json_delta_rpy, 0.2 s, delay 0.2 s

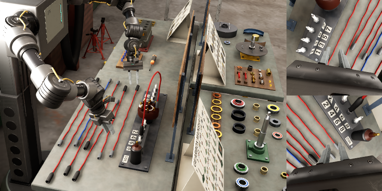R 482 -259 118, 37 13 -92, 87 -39 30, 26. L 506 194 128, 19 -32 -93, -97 -23 -12, 28. Base. Camera 810 -1589 1219, -11 83 -55, 98 18 7

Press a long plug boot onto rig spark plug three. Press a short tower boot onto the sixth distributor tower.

{"right": {"position": {"x": -7.9, "y": -7.1, "z": -5.1}, "rotation": {"roll": -8.3, "pitch": 6.9, "yaw": 5.2}}, "left": {"position": {"x": -16.6, "y": 15.7, "z": -8.6}, "rotation": {"roll": 9.7, "pitch": 3.7, "yaw": -2.0}}}
